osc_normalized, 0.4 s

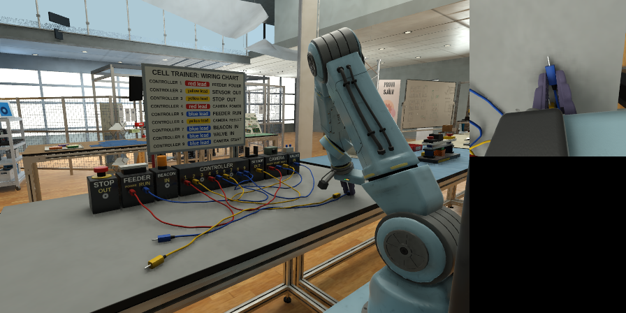R 406 -322 17, 3 -45 -89, -100 -5 -1, 12. Base. Camera -112 507 293, 81 -56 -17, -57 -82 -1

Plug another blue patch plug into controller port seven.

[0.046, 0.071, 0.146, -0.001, 0.001, 0.217, 1.00, 0.000, 0.000, 0.000]
